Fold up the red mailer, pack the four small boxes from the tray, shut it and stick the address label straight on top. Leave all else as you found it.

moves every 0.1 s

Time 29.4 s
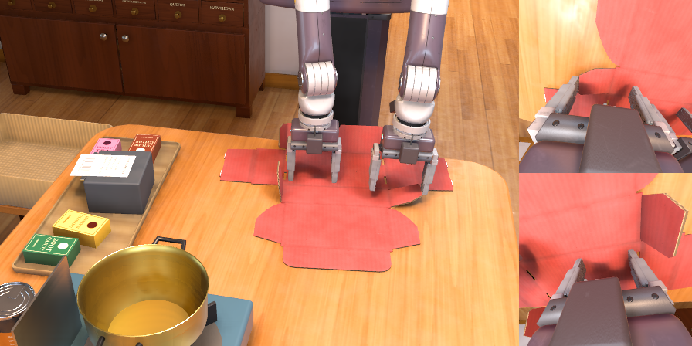C534 R525698538500600500400500509080e518583576 L567693522495600500400495508094e580581564

L502494501501500507500
L515500500501500511500
L517506499501499513500
L511509500501499513500
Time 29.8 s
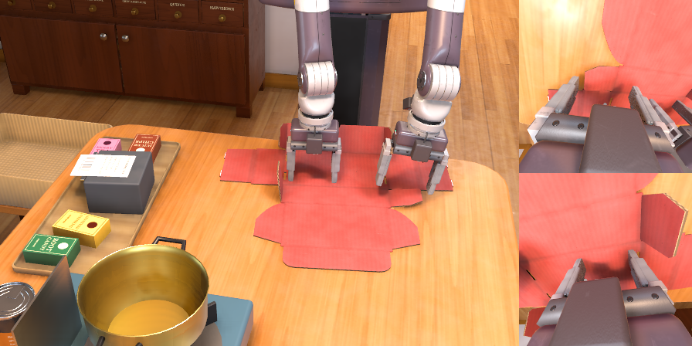C534 R525698538500600500400500509080e518583576 L570693522482598501402482507094e587581563

L503507500501500509500
hold
hold
hold
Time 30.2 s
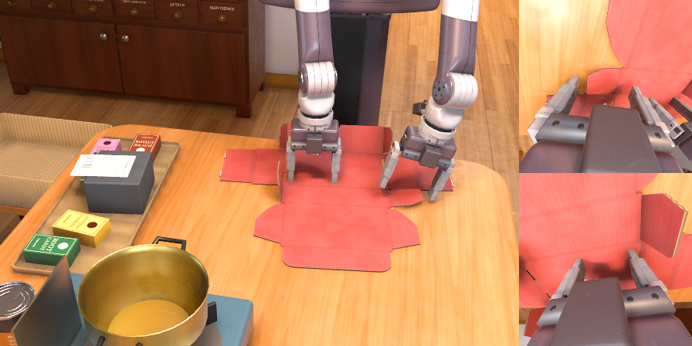C534 R525698538500600500400500509080e518583576 L571695522474597502404474507094e591584562

hold
hold
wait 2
L496502501500501502500
R499506502 L492503501500501504500
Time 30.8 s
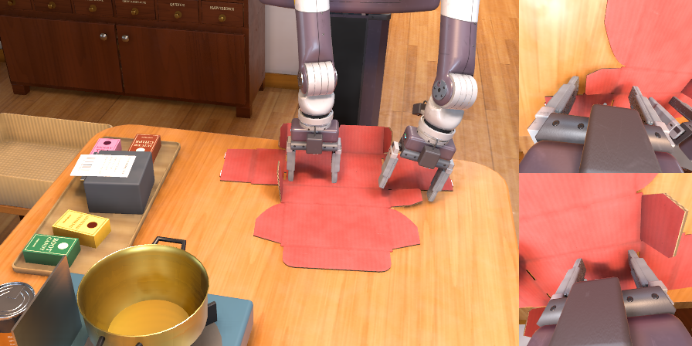C534 R525698538500600500400500509080e518583576 L570695522472596502404472508094e591584562

L489502501500500504500
L489498502500500504500
L490488502501500507500
L493477501501500511500
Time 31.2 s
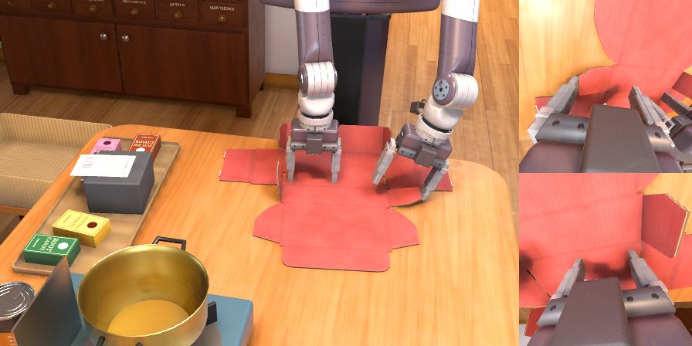C534 R525698538500600500400500509080e518583576 L567692522465594503407465507094e591584563

L492474501501500510500
L490477501500500506491
L486483501
L483489502500500501476
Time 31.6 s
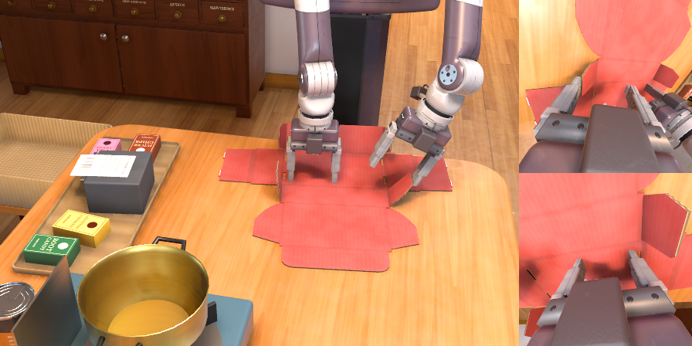C534 R525698538500600500400500509080e518583576 L562684523458591503410458508072e591578564

L480497502
L479503502501500500485
L478508502
L479512502500500500485
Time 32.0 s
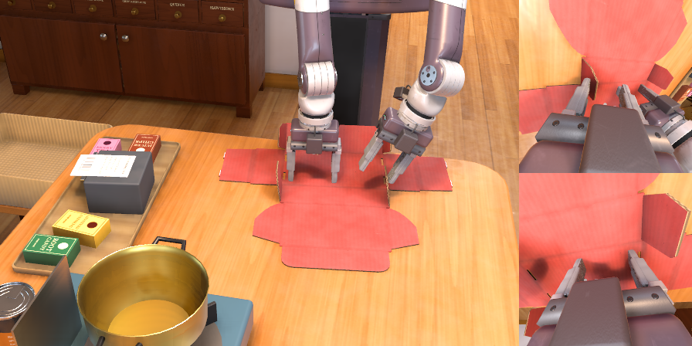C534 R525698538500600500400500509080e518583576 L555685523458591504410458507055e586579564

L481516502
L484518502499500500485
L488519502
L492517501500500499500
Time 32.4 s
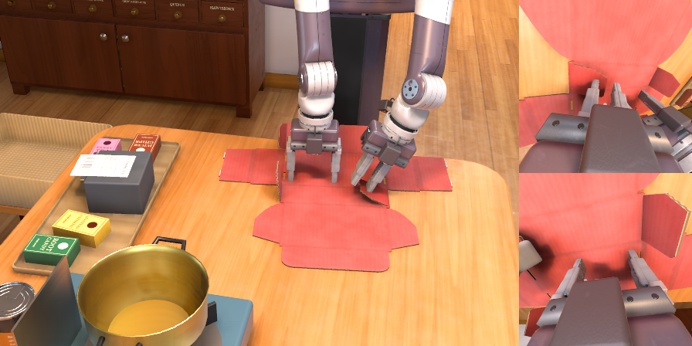C534 R525698538500600500400500509080e518583576 L548692524458591503409458507025e582585564

L501501500501500493500
L511485499502501486500
L519481498503501482500
L524488498503501480500
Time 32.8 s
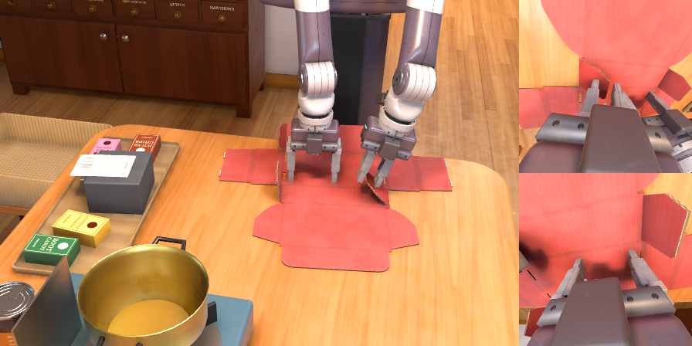C534 R525698538500600500400500509080e518583576 L552690524474596507404473508025e579582564

L529496496503501477500
L531501495503501477475
L522502496501500484500
L509501498500500493500
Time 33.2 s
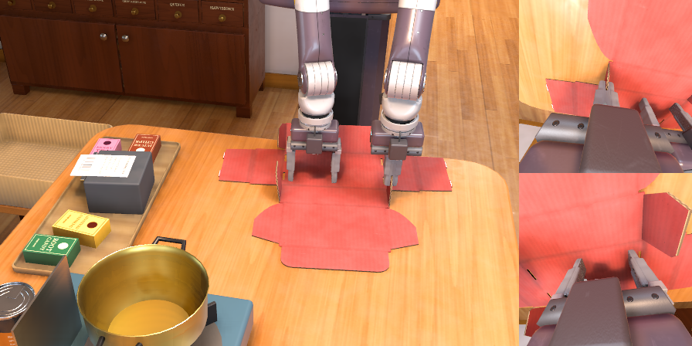C534 R525698538500600500400500509080e518583576 L563689522502599510400501508002e576583564

hold
R499504503
R499494503
R498483504500500500480 L502501500499499500500
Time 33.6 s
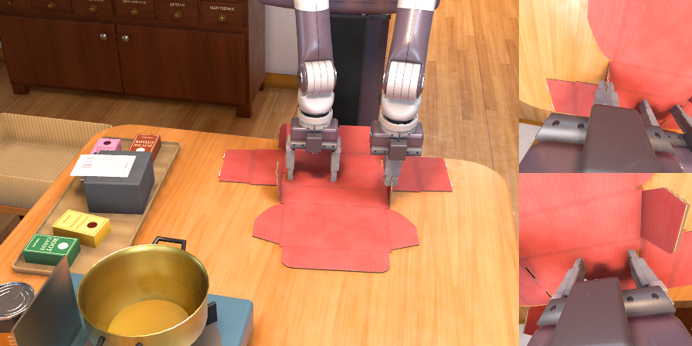C534 R525697539500600500400500509078e518582576 L563689522503599510400502508002e576584564

R499473502 L502499504492500502500
R499471503 L503497507485500504500
R499471503 L503496509481501505500
R498471502 L503496510481501506500
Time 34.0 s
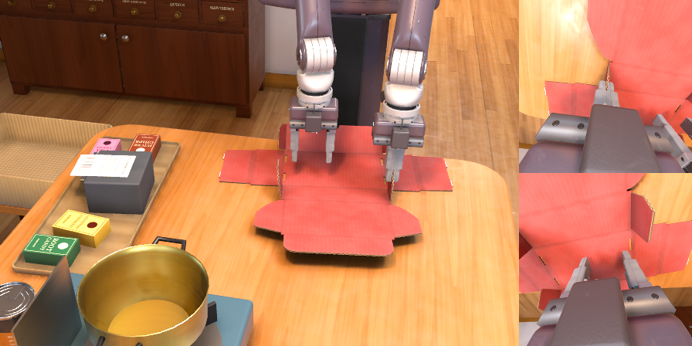C534 R525685540500600499400500509060e517572579 L564688524497599489400498509002e577574567

R497472501501501500500 L502496509481501506500
R494474500502501500480 L503497509480501505500
R488478497504500500500 L502498508480502505500
R482483493505500500500 L502498509480503505500
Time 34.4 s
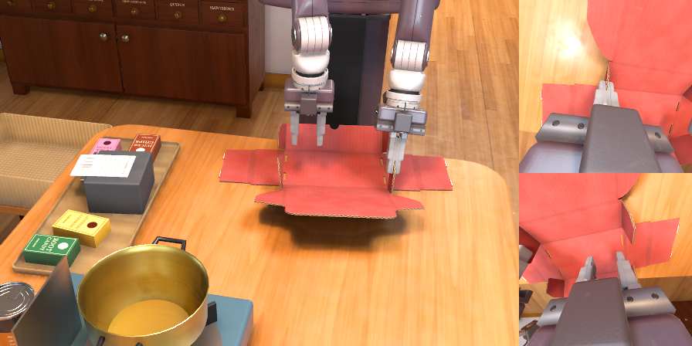C534 R521675539501600503400500509040e515564581 L565687528488592462401492512002e578568571

R478490490506500500500 L502499508481503505500
R476495489507500500500 L502500508481502505500
R475497489508500499500 L502500508480502505500
R477498490507500499500 L502501508481502504500
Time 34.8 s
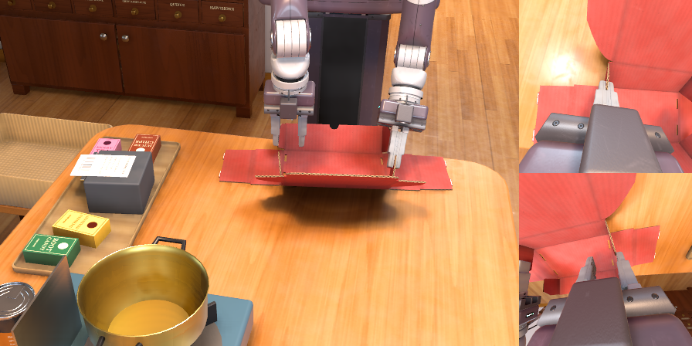C534 R511673534502599513400501509040e508568577 L566687531481578440402490517002e578572573

R486499494504500500500 L501500505488502502500
hold
Le496503491
L500500499498500500500
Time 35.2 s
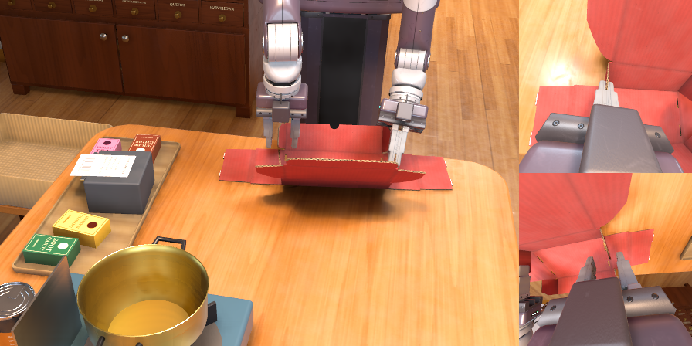C534 R509673532502599516400500509040e506570576 L566687532479573435402490519002e578575573

hold
hold
R501512503500500501490
R502526505500501501500
